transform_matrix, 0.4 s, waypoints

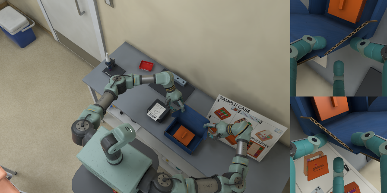R 536 -271 182, -4 62 -78, 75 54 39, 42, tips 0 -28 146, 26 14 147, -26 14 147. L 555 -59 182, -14 -60 -79, -65 66 -39, 41, tips 0 28 146, 25 -15 147, -25 -14 146. Base. Camera -121 -249 1533, 40 27 -87, 57 -82 1
right matrix: -0.665 0.745 -0.042 0.536 0.568 0.542 0.619 -0.271 0.484 0.388 -0.784 0.182; gripper: 0.042; thumb: 0.000 -0.028 0.146; index: 0.026 0.014 0.147; middle: -0.026 0.014 0.147
left matrix: -0.750 -0.647 -0.138 0.555 -0.457 0.658 -0.599 -0.059 0.478 -0.386 -0.789 0.182; gripper: 0.041; thumb: 0.000 0.028 0.146; index: 0.025 -0.015 0.147; middle: -0.025 -0.014 0.146
base: 0.000 0.000 0.000

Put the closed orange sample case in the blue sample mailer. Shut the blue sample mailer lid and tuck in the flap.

right matrix: -0.802 0.596 -0.042 0.534 0.477 0.682 0.555 -0.297 0.359 0.425 -0.831 0.225; thumb: 0.000 -0.029 0.147; index: 0.025 0.015 0.147; middle: -0.026 0.015 0.147
left matrix: -0.872 -0.471 -0.128 0.557 -0.339 0.774 -0.535 -0.033 0.352 -0.423 -0.835 0.225; gripper: 0.042; thumb: 0.000 0.029 0.147
